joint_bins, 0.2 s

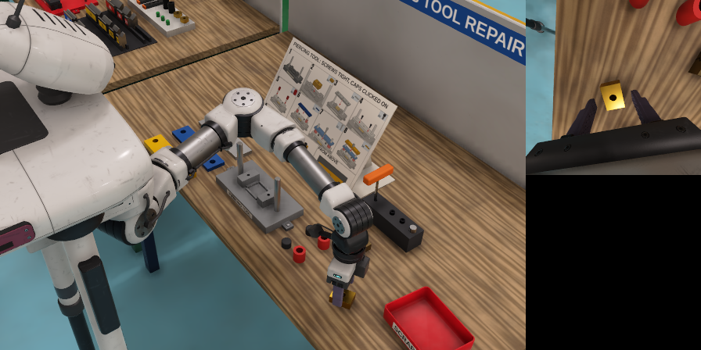R joints -22 97 97 115 87 80 -31, 608 -255 38, 0 0 -100, 88 48 0, 62. Torso joints 660. Base. Camera -26 -871 1140, 42 62 -66, 82 -57 -1

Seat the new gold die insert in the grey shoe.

129 125 133 128 133 125 127 143 128 128 128 128
